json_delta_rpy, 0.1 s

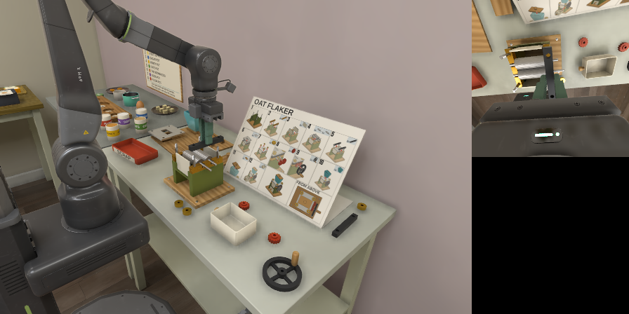R 388 -109 1061, 0 0 -100, -1 -100 0, 15. Base. Camera -84 -776 1431, 59 66 -47, 76 -65 2

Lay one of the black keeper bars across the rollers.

{"arm": {"position": {"x": 0.6, "y": 0.4, "z": -4.8}, "grip": 0.00}}
